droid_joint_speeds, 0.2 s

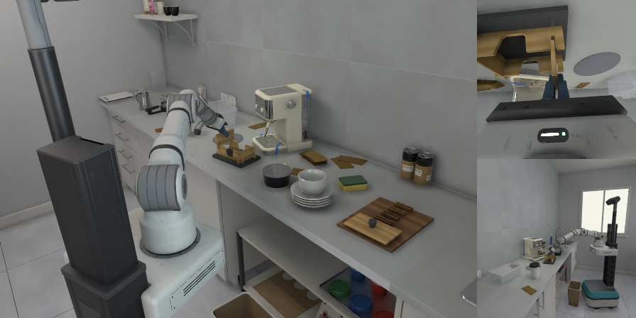R joints -32 72 39 -38 46 66, 831 373 102, 61 -13 -78, 21 98 0, 4. Torso joints 520. Base. Camera -544 -682 758, 74 53 -41, 56 -83 -6

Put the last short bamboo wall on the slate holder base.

[0.00, 0.04, -0.03, -0.01, -0.01, 0.01, 1.00, 0.000, 0.000, 0.000, 0.00]
